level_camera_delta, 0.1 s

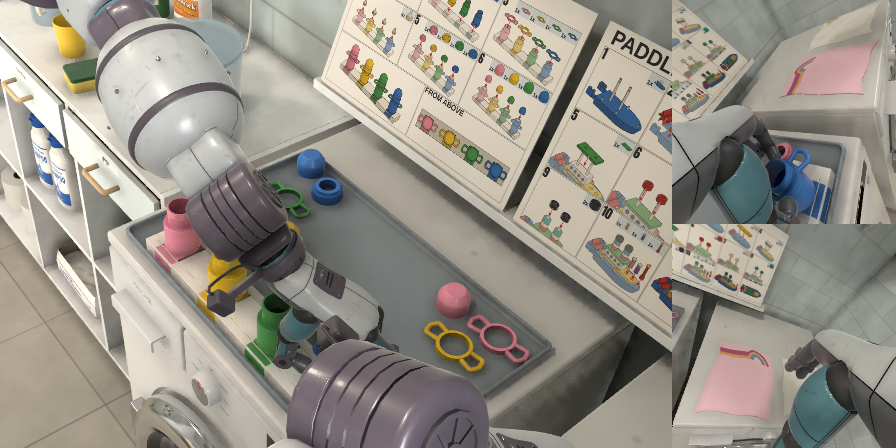R 159 608 327, 0 100 0, 97 -1 26, 119, tips 21 -14 152, 30 130 154, 6 130 154. L 50 828 669, 2 100 1, -99 2 11, 29, tips 24 -23 136, 25 -92 136, 9 -54 92. Camera 912, 4 66 75, 100 -6 0

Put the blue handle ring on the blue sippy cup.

R500500500i500500500m500500500 L499503500500500501497t500498500i500502499m500500496
